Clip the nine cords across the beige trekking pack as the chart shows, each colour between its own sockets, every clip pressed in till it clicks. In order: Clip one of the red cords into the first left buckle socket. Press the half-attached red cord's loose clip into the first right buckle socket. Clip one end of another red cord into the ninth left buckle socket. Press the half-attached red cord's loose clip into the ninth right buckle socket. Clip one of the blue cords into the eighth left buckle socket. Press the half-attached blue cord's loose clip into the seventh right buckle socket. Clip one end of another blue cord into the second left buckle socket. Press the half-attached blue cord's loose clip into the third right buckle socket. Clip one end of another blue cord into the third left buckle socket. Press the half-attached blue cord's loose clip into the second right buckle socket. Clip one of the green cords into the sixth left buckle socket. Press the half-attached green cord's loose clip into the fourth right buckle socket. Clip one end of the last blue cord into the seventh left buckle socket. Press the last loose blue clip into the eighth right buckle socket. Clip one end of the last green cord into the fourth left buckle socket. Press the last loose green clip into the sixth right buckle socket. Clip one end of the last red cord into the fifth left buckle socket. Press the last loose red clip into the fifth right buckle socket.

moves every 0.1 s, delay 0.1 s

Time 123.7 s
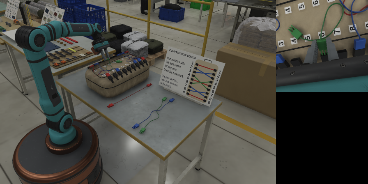C534 R442673616537585464432499427022

R492505506
R491506507
R492505506
R493504505
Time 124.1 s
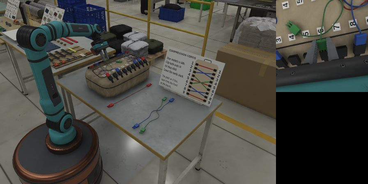C534 R440674618538585463432499427022

hold
hold
R497502502501500501500
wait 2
R496502502501500501512
hold
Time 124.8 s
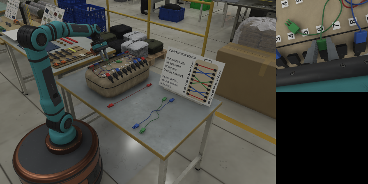C534 R439675618538585463431499427022

hold
hold
R500496499
R498482502500499501500
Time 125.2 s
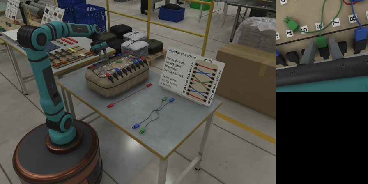C534 R438676619538585464431499427034

R498467505500497503500
R504458507503488511500
R514460506507479521500
R524470504511471528500
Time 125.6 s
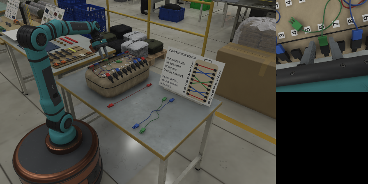C534 R438669621536587465434497425034

R531483503514466530500
R538499502516464529500
R544511501517465525500
R544520499514474518500
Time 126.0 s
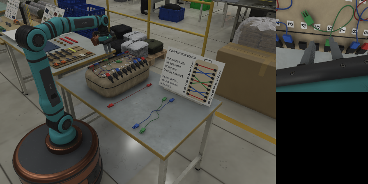C534 R447662622515598485464491407034

R539523497510483511500
R527518497
hold
hold
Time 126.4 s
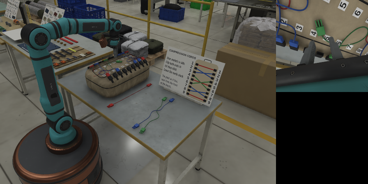C534 R459669622500600499488499401034

hold
hold
hold
R500509499
R500519499
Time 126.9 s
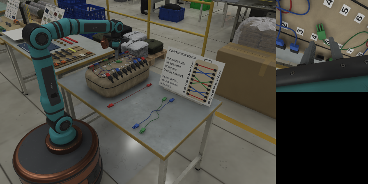C534 R461670622500600500489500401034

R500527499
R499528499
R499520499
hold
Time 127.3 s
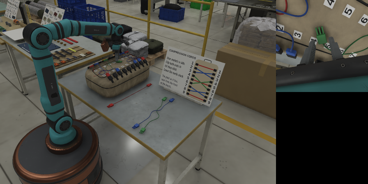C534 R461676622500600500489500401034

hold
hold
hold
R500499499500500500466
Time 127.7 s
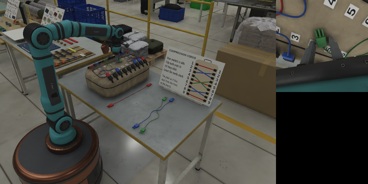C534 R461680622500600500489500401034

hold
hold
R499499499
R500497499501501500500
R504485496503505502500
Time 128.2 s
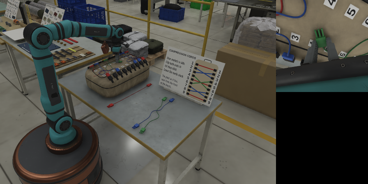C534 R461680622500600500489500401022

R509473493506510506500
R517469488510518512500
R524473484513525518500
R530480481515531523500
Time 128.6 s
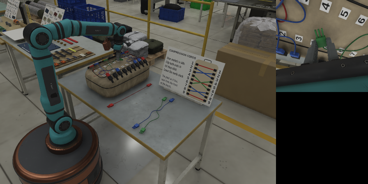C534 R464673620493599507476505403022

R533484480515533526500
R534487478513532528500
R534491478511529528500
R529501479508521521500
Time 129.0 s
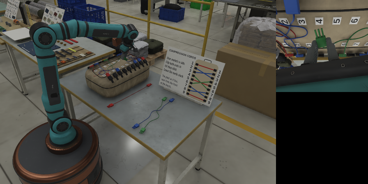C534 R474668614472592527443507418022

R523510482505513513500
R514511487
hold
R502503497500501501500
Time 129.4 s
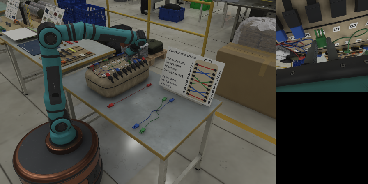C534 R481671609463585537431502428022

hold
hold
hold
R503501497499499500500
R506503494498499501500
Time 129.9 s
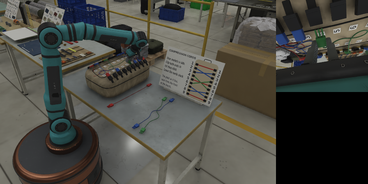C534 R482671609463585538431501428022

R508505492
R508506492
R507506492
R506506492
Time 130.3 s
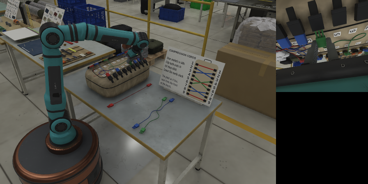C534 R484673607462585536431500427022

R507506492
R507506493
R505505494
R504504495499500499500
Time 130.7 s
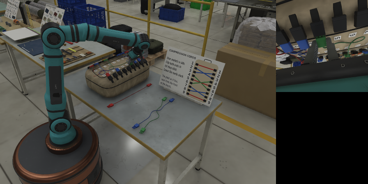C534 R485674605461585536431499427022

hold
hold
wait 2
R502502497499500499512
hold
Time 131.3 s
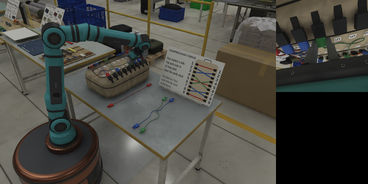C534 R486675605461585536432499427024

hold
hold
R500489497
R505474491499502500500
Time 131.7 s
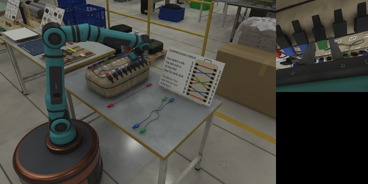C534 R487675604462585535431499427034

R509471474496508501500
R511482450489517502500
R510500430483526503500
R509516418479533503500
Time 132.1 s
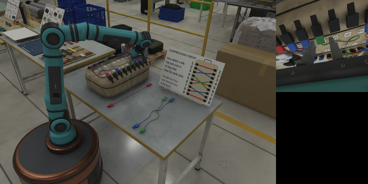C534 R490669595464587534425494435034

R507525413478536502500
R506530411477538501500
R506532410478539499500
R506532410479540498500
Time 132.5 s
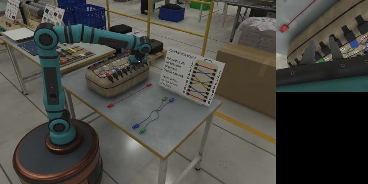C534 R492675572472592527408482465034

R506532409480540497500
R506532409481540496500
R506532410482540495500
R505531410484540494500
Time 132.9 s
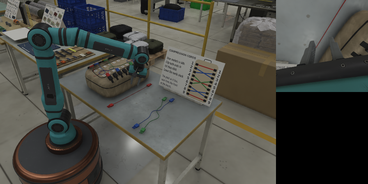C534 R495685545483597517402481510034

R505532410486538494500
R505531410488535493500
R505532411490530494500
R505532411492524494500
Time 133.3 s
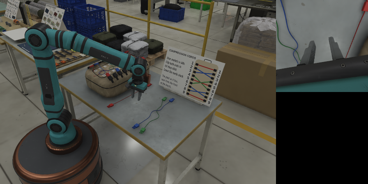C534 R497695517493600507414491550034

R504530418494517496500
R503525430495511497500
R501518449
R500511469
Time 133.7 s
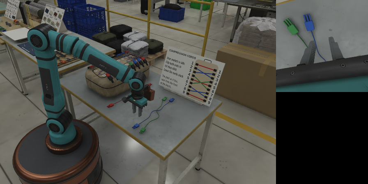C534 R499704492499600502427498568034

hold
R499501495
hold
hold
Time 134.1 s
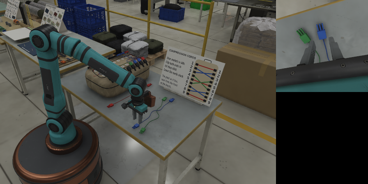C534 R499707484500600500429500570034

hold
R499509501
R498519501
R498527501
R498528501500500499500
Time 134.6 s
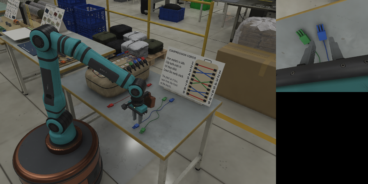C534 R499711484500600500429500570034

R498520501
hold
hold
hold
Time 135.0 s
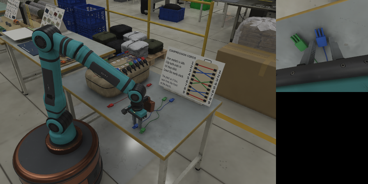C534 R499717484500600500429500570034

hold
R499499500500500500466
hold
hold
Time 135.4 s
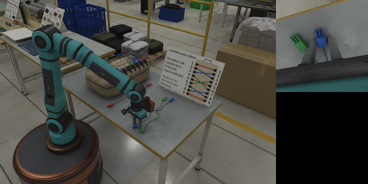C534 R499717484500600500429500570022

hold
R500497501
R503485504
R507473506
R507472506
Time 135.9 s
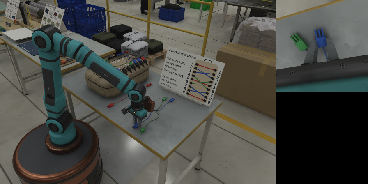C534 R500715485500600500429500570022

hold
hold
hold
hold
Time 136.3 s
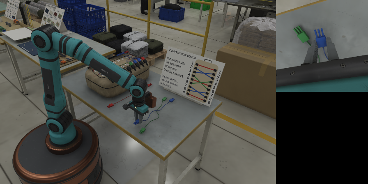C534 R501710486500600500429500570022

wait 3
R498499501
hold
hold
R499498501
hold
hold
R510482509
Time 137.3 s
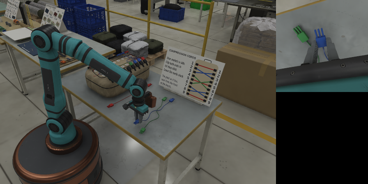C534 R501710486500600500429500570022

R522466517
R534453527
R541448533
R548444540
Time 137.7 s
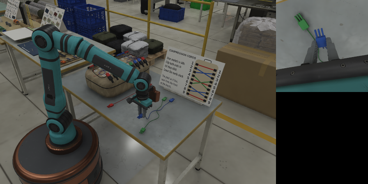C534 R508700491500600499429500570022

R554441545501500499500
R559438550
R561435554
R561432557500500498500
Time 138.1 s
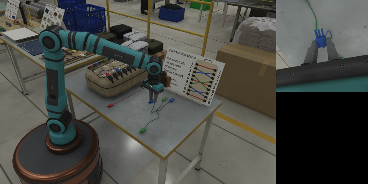C534 R525683505500600500429501570022

R560430558500500497500
R557429557501500496500
R552427556501501495500
R545426554501501495500
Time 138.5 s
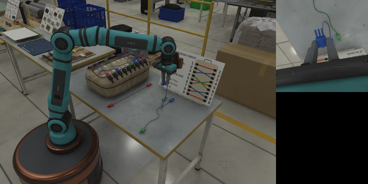C534 R545659524504600500429503570022

R537425551501501494500
R526425545502501494500
R516425539502501493500
R504425533502503492500
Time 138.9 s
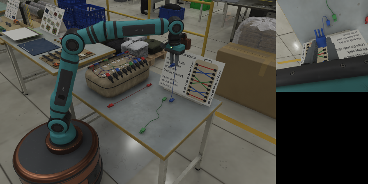C534 R555639537509600501430506571022

R494423529502505491500
R486421526503507491500
R482420526504509491500
R476421530504510493500
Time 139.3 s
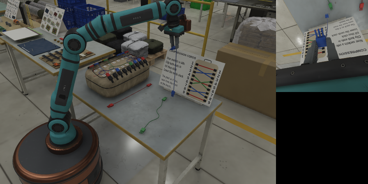C534 R554616546518598502434510575022

R471423536505512495500
R463427545505514498500
R456432552506516500500
R448438561507518501500
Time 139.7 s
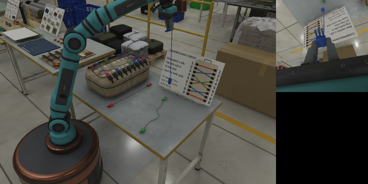C534 R545593558523597505445509583022

R441445567508520502500
R436454570508520502500
R433463571508521503500
R430474571509520503500
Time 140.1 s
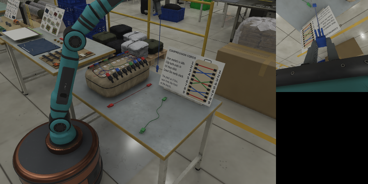C534 R528576578523597507464502593022

R428484571509520504500
R426493567508519504500
R426501562508518504500
R428514554507515504500
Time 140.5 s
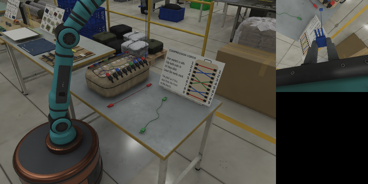C534 R506571599522597510484493598022

R430525546506513504500
R433536538505511505500
R434541532504510505500
R434540528502508506500
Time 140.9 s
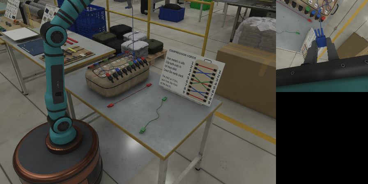C534 R485579613519597513499487599022

R433533524500506507500
R434523517498504508500
R436515510496503508500
R440515499494506507500
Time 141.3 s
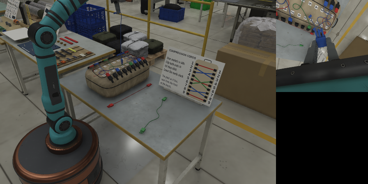C534 R465589621514598512506487599022

R445521488492510504500
R453534474491515500500
R459547462490520495500
R467561452490524491500
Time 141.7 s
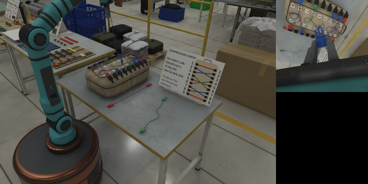C534 R449596617511599503518495598022

R473572447489527487500
R481580449489528484500
R486586456489528482500
R491588468489526481500
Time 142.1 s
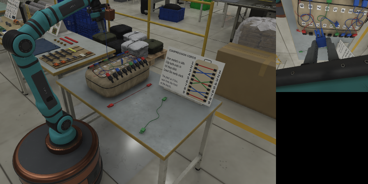C534 R440622600525596484548502588022

R493589481490523482500
R495584496491517484500
R495579508492512488500
R495571518494507492500
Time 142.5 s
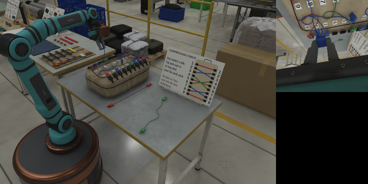C534 R439646596535589470565500576022

R494565524495504495500
R492554526
R491543523
R492527516
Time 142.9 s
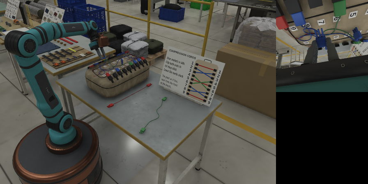C534 R437666604539584463569500573022

hold
hold
hold
hold
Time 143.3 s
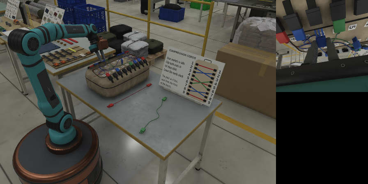C534 R436671607539585463569500573022

hold
hold
hold
R500499498
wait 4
R496502502501500500500
R494505504
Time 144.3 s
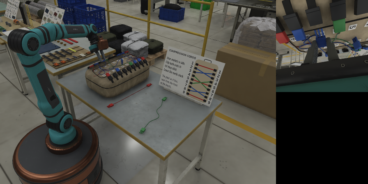C534 R436671606539585463569500573022

R492507506
R491507506501500500500
R491506506
R491505507
